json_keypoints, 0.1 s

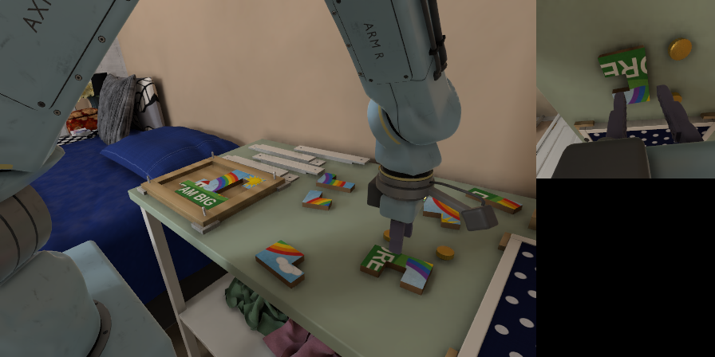R 482 -243 55, 0 1 -100, 99 11 0, 37. Base. Camera 119 -381 341, 60 67 -42, 71 -70 -10
{"arm": {"points": [481.6, -243.4, 174.8, 453.5, -245.7, 54.8, 509.7, -239.5, 54.8]}, "base": [0.0, 0.0, 0.000]}

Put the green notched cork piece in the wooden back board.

{"arm": {"points": [482.0, -244.0, 172.3, 454.3, -246.7, 52.2, 510.5, -240.5, 52.4]}, "base": [-0.1, 0.0, 0.000]}
